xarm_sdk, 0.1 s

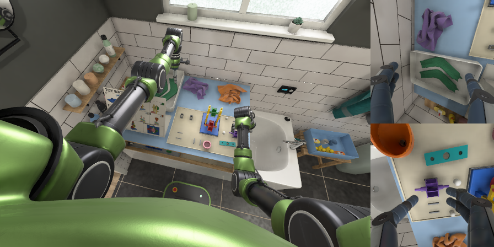R 564 -251 92, 9 7 -99, 0 100 7, 54, tips 0 -36 146, 12 35 146, -12 35 147. L 813 221 293, 41 0 -91, -91 0 -41, 126, tips 0 75 145, 12 -74 147, -12 -74 147. Base. Camera 100 14 928, 47 10 -88, 21 -98 0
right.set_servo_cartesian([563.7, -251.0, 92.3, 176.2, 5.0, 179.4])
right.set_gripper_position(367)
right.move_thumb(0.0, -36.5, 145.6)
right.move_index(11.5, 35.0, 146.5)
right.move_middle(-11.5, 35.2, 146.8)
left.set_servo_cartesian([812.9, 221.2, 292.7, -156.0, 0.0, -90.0])
left.set_gripper_position(850)
left.move_thumb(0.0, 75.2, 145.4)
left.move_index(11.5, -74.1, 146.5)
left.move_middle(-11.5, -74.1, 146.5)
base.move(0.0, 0.0, 0.0)

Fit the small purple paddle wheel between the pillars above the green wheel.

right.set_servo_cartesian([564.3, -250.1, 91.6, 176.2, 5.0, 179.4])
right.set_gripper_position(364)
right.move_thumb(0.0, -36.6, 145.1)
right.move_index(11.5, 35.4, 146.1)
right.move_middle(-11.5, 35.3, 146.7)
left.set_servo_cartesian([812.7, 221.0, 292.8, -156.0, 0.0, -90.0])
base.move(0.0, 0.1, 0.0)
